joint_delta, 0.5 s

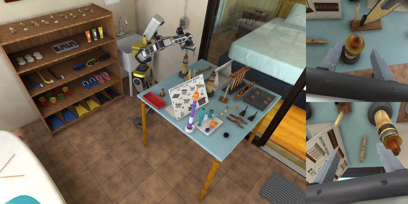R joints 132 9 -117 63 -45 78 155, 525 -11 1244, 18 21 -96, -94 33 -10, 74. L joints 79 39 -38 118 -98 99 27, 436 109 1231, 47 -44 -76, -69 -73 0, 56. Torso joints 465. Base. Camera 832 -1802 2211, -28 68 -68, 93 38 0

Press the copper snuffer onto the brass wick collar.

R501499500497501502499500 L554593535558622502535500 T499 B500500500
